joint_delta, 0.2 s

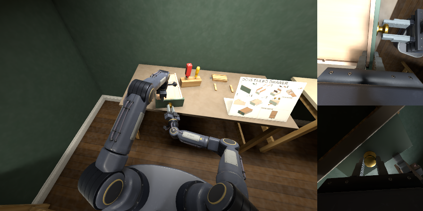R joints 33 113 52 85 136 59 144, 633 20 848, 97 25 0, -21 81 55, 30. L joints -18 75 -22 43 1 67 115, 657 91 898, 0 1 -100, -97 -25 0, 18. Torso joints 575. Base. Camera 49 13 1583, 62 11 -78, 17 -99 0

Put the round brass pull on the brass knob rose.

R499500500498498499501515 L501502501496501506499482 B500500500
